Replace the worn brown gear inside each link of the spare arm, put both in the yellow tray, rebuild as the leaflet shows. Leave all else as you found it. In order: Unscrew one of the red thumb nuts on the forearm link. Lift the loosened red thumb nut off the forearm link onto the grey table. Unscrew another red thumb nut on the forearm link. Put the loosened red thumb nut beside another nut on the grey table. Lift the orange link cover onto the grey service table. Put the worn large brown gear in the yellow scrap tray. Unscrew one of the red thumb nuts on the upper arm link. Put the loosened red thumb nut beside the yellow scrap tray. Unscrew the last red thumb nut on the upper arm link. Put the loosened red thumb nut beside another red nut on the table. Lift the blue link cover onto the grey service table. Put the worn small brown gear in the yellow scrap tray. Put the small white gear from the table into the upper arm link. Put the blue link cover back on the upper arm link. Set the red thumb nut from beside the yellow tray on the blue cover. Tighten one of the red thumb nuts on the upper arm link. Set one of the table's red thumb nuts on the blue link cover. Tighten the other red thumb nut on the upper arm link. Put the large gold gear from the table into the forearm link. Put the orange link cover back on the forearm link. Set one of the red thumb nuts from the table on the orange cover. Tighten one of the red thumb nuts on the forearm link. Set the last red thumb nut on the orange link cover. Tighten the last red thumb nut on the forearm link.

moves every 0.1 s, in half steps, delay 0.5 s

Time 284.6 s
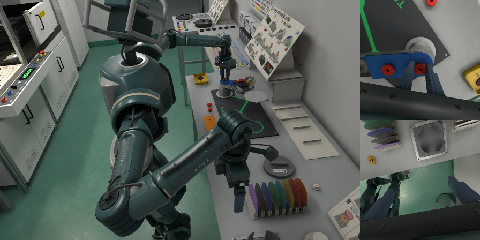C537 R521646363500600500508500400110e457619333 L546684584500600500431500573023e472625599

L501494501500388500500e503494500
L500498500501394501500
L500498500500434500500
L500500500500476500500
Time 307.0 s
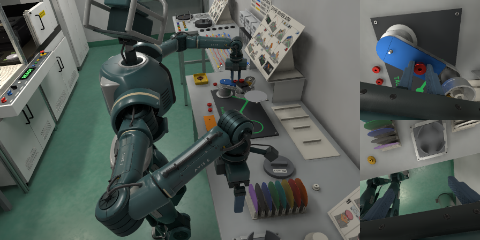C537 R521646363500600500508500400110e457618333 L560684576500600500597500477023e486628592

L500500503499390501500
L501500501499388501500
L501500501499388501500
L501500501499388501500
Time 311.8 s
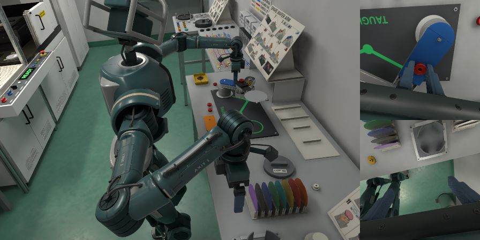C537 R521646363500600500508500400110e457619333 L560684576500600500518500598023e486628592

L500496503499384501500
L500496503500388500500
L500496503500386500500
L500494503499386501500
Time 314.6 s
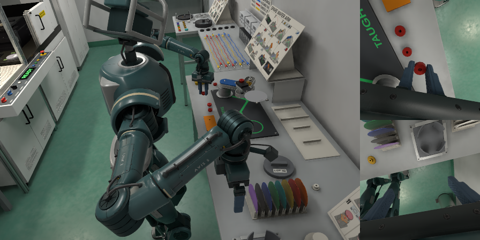C537 R521646363500600500508500400110e457619333 L515694566500600500411500546023e451623603

L500504500500500500500
hold
hold
L500502500500500500511
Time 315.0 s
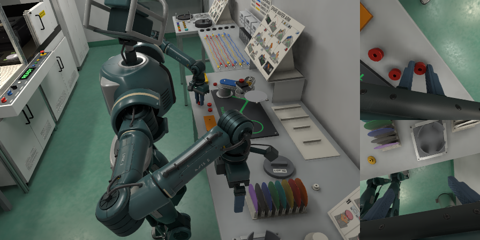C537 R521646363500600500508500400110e457619333 L509709564500600500432500573023e451625603

hold
hold
hold
L500490500
L500476500
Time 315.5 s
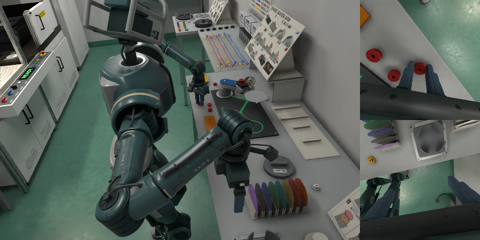C537 R521646363500600500508500400110e457619333 L509710564500600500432500574023e451625603

L507452501500510500536
L521424507500530500500
L541410512500550500500
L558412518500566500500
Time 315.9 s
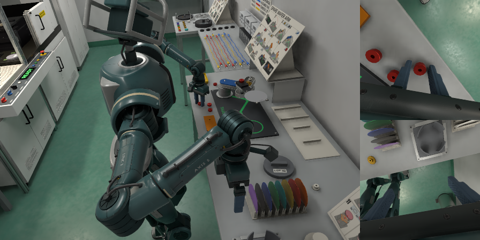C537 R521646363500600500508500400110e457619333 L509710564500600500432500574034e451625603

L572422524500572500500
L582430525500568500500e558506495
L591444528500566500500e571502491
L599458530500568500500e579504485
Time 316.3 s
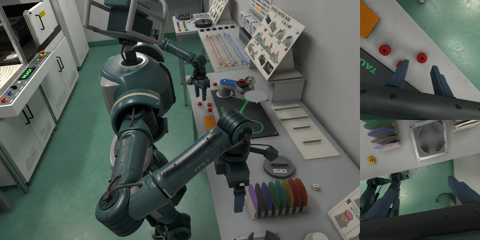C537 R521646363500600500508500400110e457619333 L512698565500600500444500583050e449623603

L601474532500568500500e582510480
L601488532501568499500
L588496528501558499500
L560500519501538499500
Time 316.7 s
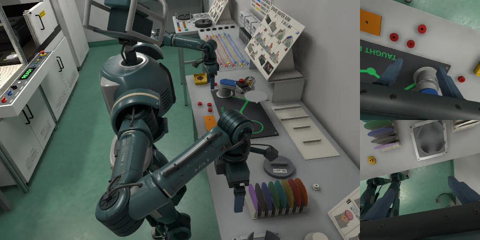C537 R521646363500600500508500400110e457619333 L527681570500600500490500600070e457623602

L535502512501522499500
hold
hold
hold
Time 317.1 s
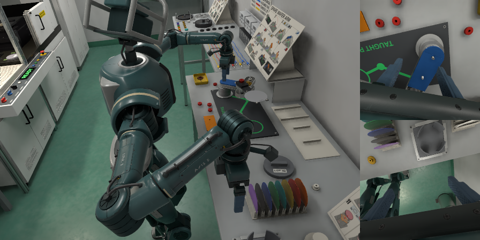C537 R521646363500600500508500400110e457619333 L549676577500600499539501592070e474625598

hold
L500520503500498500497
L500538503500496500500
L500550500500496500500
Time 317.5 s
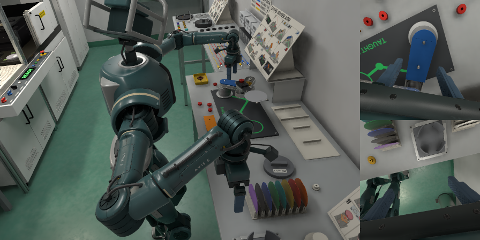C537 R521646363500600500508500400110e457619333 L555676579500600500551500586070e482626595

L500546500
L500532500
L500516500500500500473
hold
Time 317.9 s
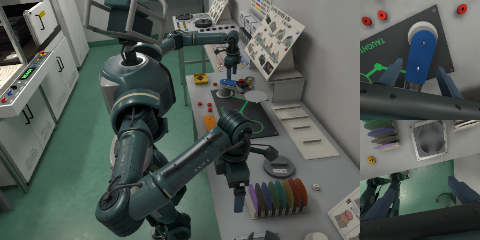C537 R521646363500600500508500400110e457619333 L555677579500600500551500586069e481626595

hold
hold
L500498500
L500486500
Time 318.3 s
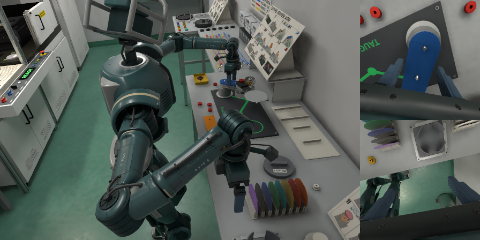C537 R521646363500600500508500400110e457619333 L555687579500600500549500587063e481629595

L500472500
L497462503
L489456506
L470448513500508500500
L449452520500520500500
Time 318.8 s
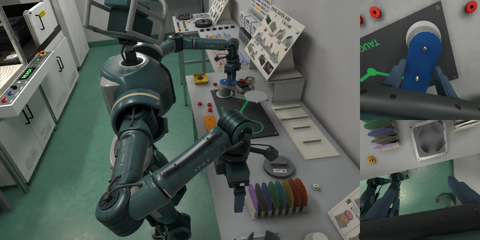C537 R521646363500600500508500400110e457619333 L555687579499600500549500587055e481629595

L421472529500544497500
L397502536500568500500
L389526539501576501500
L394540536500576500500
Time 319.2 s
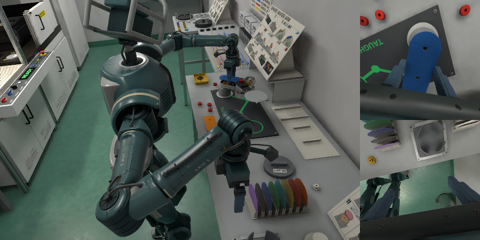C537 R521646363500600500508500400110e457619333 L554680580500600500549500587055e480627595

L401556532500576500500
L413572529499572501500
L437592522500550503500
L461604514500526500500
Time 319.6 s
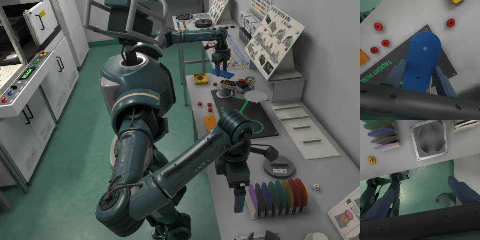C537 R521646363500600500508500400110e457619333 L538675586501600500573499568055e464623601

L480600509
L492580503500502500500
L497552500
L500528500
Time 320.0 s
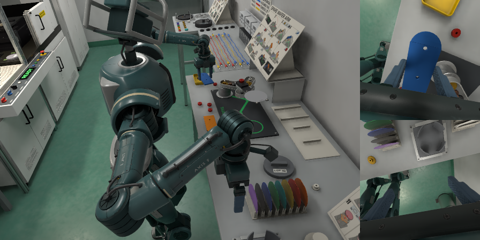C537 R521646363500600500508500400110e457619333 L519684592501600500597499526055e443619603

L500510500
L500502500
hold
hold
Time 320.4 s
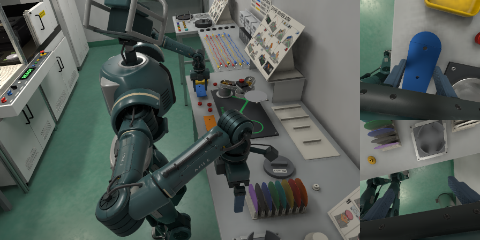C537 R521646363500600500508500400110e457619333 L511707595500600500600500508055e443620603

L500504500
L500504500500500500513
hold
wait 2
L500502500
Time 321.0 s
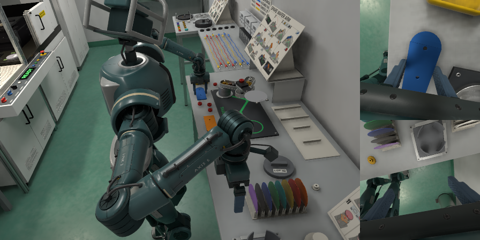C537 R521646363500600500508500400110e457619333 L511711595500600500600500508055e445621603

L500484500500498500500
L504460499500492500500
L521428493501474499500
L539404486500456500500
L559400480500446500500
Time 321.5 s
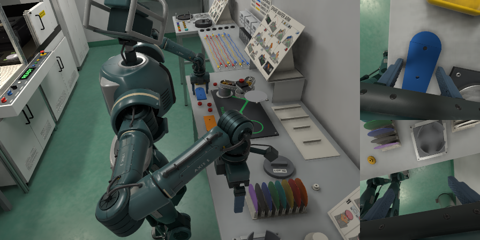C537 R521647363500600500508500400110e457619333 L511711595500600500600500508068e445621603

L575406475500440500466
L589422470499440501500e579516499
L600440464499440501500
L610462462500440500500
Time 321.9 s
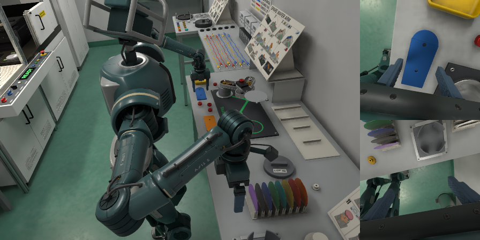C537 R521646363500600500508500400110e457619333 L512705594500600500599500513068e443620603

L607482462500440500500
L585494471500454500500
L556502480501470499500
L528502491501484499500
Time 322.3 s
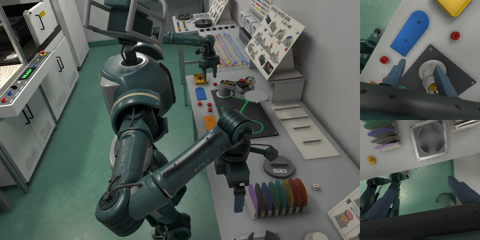C537 R521646363500600500508500400110e457619333 L525684590500600500586500551058e454622603

hold
L500500500
hold
L500504500499502499488
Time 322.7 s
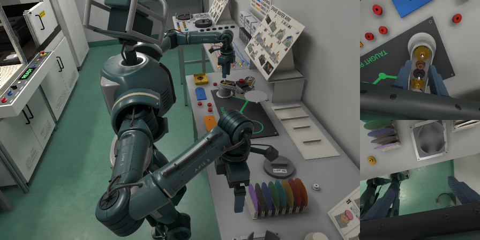C537 R521647363500600500508500400110e457619333 L549677582499600500555501584034e476625597

L500514500
L500526500
L501538499
L501544499
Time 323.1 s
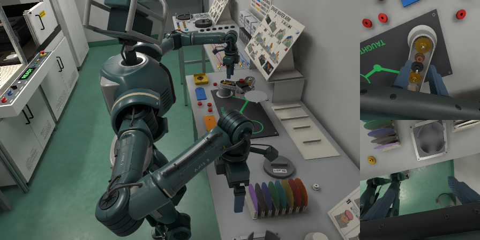C537 R521646363500600500508500400110e457619333 L553677580500600500548500588034e479626596

L500538500
L500530500
L500518500
L500510500500500500485
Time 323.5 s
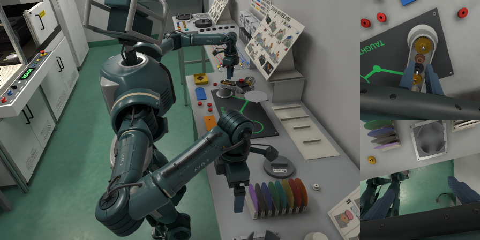C537 R521646363500600500508500400110e457619333 L553680580500600500549500587022e479627596

hold
hold
hold
L500496500
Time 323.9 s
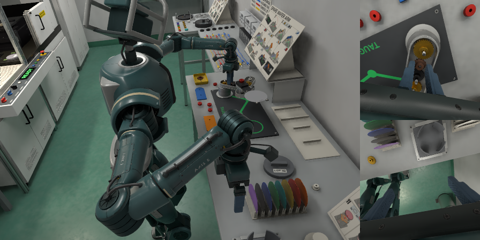C537 R521646363500600500508500400110e457619333 L553688580500600500549500587022e479629596

L500484500
L500468500
L499452501
L493444507
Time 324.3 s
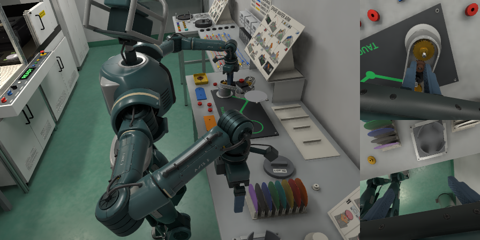C537 R521646363500600500508500400110e457619333 L553689580500600500549500587016e479630596

L472452537
L450468568500502500500
L433486588500502500500
L427502594
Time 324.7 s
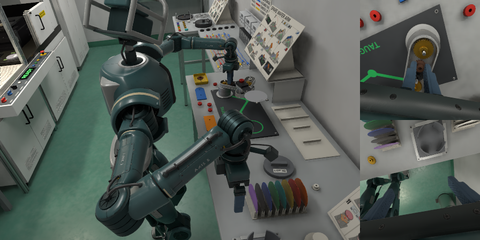C537 R521646363500600500508500400110e457619333 L553686580500600500549500587015e479629596

L427520594500502500500
L430534591501502501500
L431546590501502501500
L436554582
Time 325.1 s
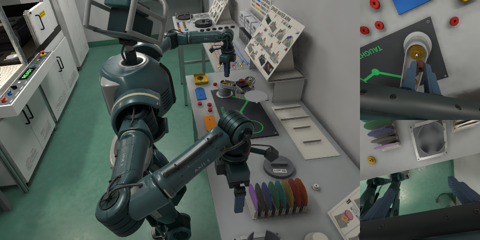C537 R521647363500600500508500400110e457619333 L547676588501600500550500587015e472625599

L438560580500502500500
L443562575
L457548558501502499500
L471530538
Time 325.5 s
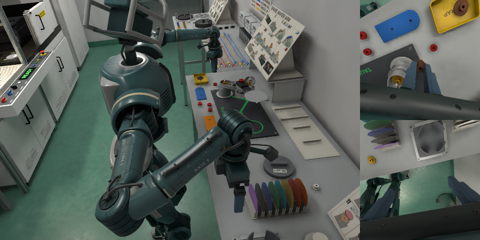C537 R521646363500600500508500400110e457619333 L532680607500600500551500586015e456622602

L486514517
hold
L500500500
L500500500
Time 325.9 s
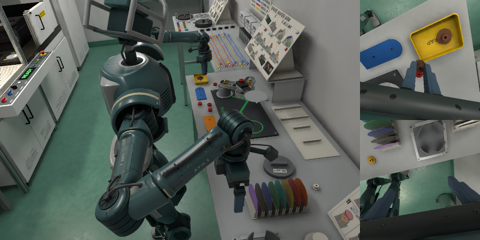C537 R521646363500600500508500400110e457619333 L519692624500600499552501585015e448621603

L500502500
L500514500
L503528500
L503542500
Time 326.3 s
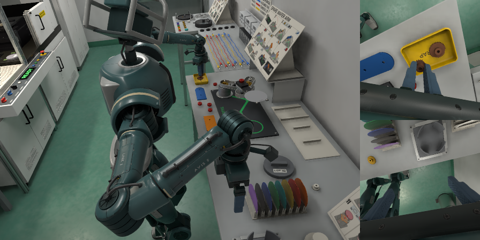C537 R521646363500600500508500400110e457619333 L515696629501600500552500585015e447621603

L503548500
L500538500
L500522500
L500510500
hold
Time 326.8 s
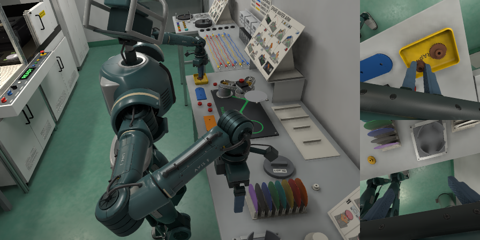C537 R521646363500600500508500400110e457619333 L515699629500600500552500585015e448621603

hold
L500502500
L500504500500500500510
hold
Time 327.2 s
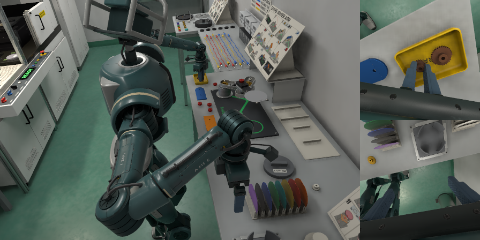C537 R521646363500600500508500400110e457619333 L515707629501600500552500585015e450624603

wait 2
L500496500
L500484500
L500466497500500500505
L504444479500506500500
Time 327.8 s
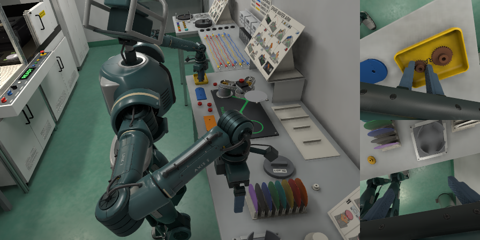C537 R521646363500600500508500400110e457619333 L515708629501600500552500585026e451624603

L507430453500512500500
L509432428500524500500
L512442411500536503500
L515450399499538501500
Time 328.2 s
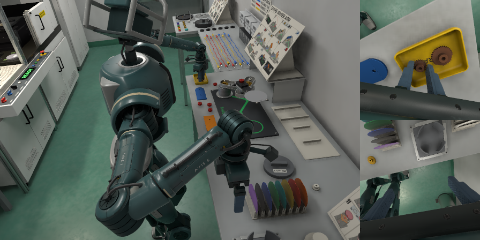C537 R521646363500600500508500400110e457619333 L515707629500600500552500585025e450624603

L515450397500534500500
L515450394500532500500
L516452395499532501500
L516454395499532501500
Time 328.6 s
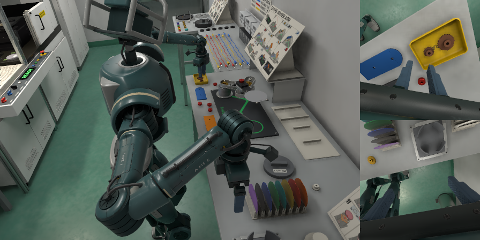C537 R521646363500600500508500400110e457619333 L516694620501600500560499580030e445620603

L516452395497532500500
Re501500499 L515452397497530500500e547506498
L515454397499530501500
L516452395500532500500
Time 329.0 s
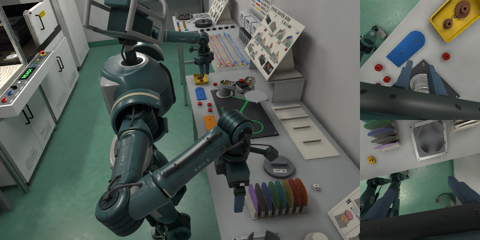C537 R521646363500600500508500400110e457619333 L520682599501600501579499561030e444619603

L515454397499532501500e575504490
L515452397499532501500e585496482
L515450397500532500500
L515452397500530500500
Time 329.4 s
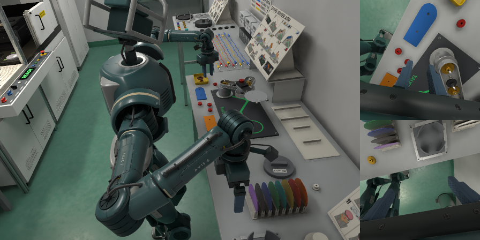C537 R521646363500600500508500400110e457619333 L523673579501600500590499544030e452621603

L516452395497530500500
Re501500499 L516452398497530500500e592474453
L513456407499528501500e576450451
Re497494500 L509466428500522500500e553450460
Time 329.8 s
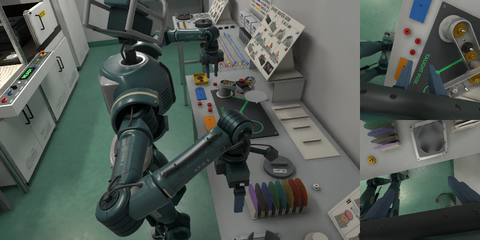C537 R521647363500600500508500400110e458619333 L526662555500600500598500519030e468621600

L507478453500514500500e534474474
L504490479497508500500e515490487
hold
L500500500
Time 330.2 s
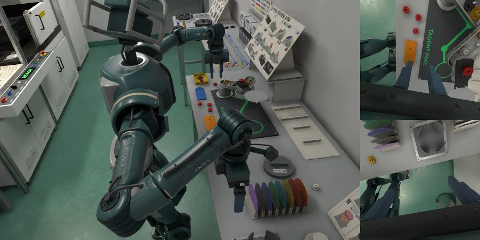C537 R521646363500600500508500400110e458620333 L530651533500600500600500497030e488619592

hold
hold
hold
B500499498
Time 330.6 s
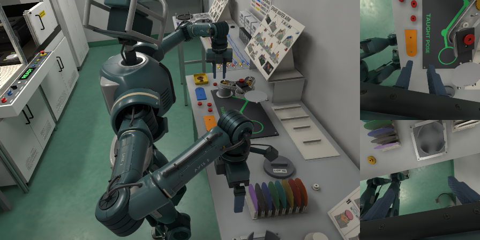C537 R521646363500600500508500400110e457619333 L531646522500600501599500485030e497612585

B501498491
B502496482
B504493472
B505491463
B506488454
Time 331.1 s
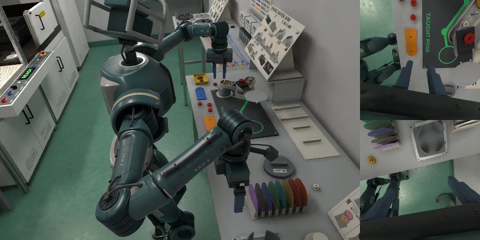C537 R521646363500600500508500400110e457619333 L531646521500600500599500484030e496612586

B507487447
B508485440
B509483433
B510482428
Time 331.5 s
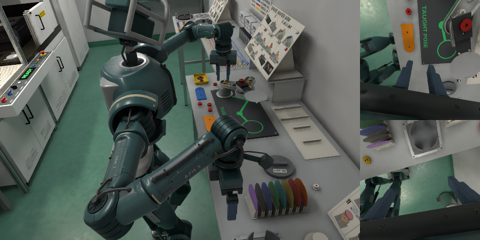C537 R516646356500600500502500400110e452619331 L536646514500600499598500478030e503612581

B510481423
B510480420
B510479419
B510479418
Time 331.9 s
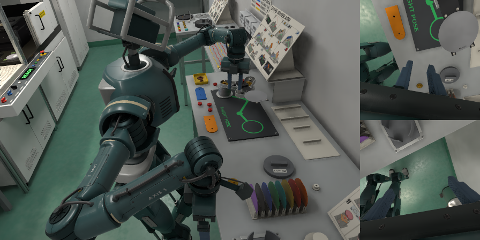C537 R502646342500600500488500401110e434619326 L544646495500600499594500465030e523612565

B510480418
B510480420
B510480422
B510481425
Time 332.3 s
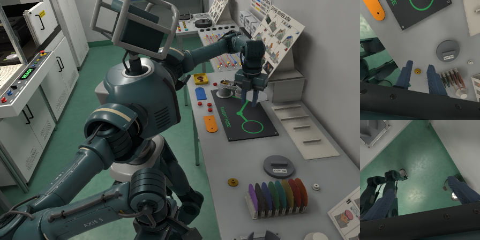C537 R477646323500600500466500406110e407619323 L553646463500600500583500445030e547612536

B509483429
B508484436
B507486443
B507487449
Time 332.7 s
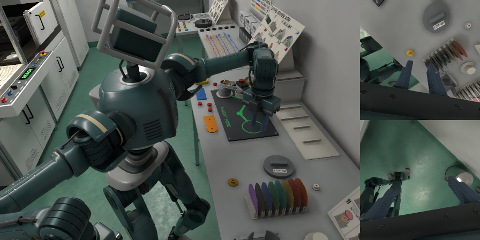C537 R442646309500600500442500419110e378619327 L553646423500600500565500424030e566612499

B506490457
B505492466
B503494475
B502496485
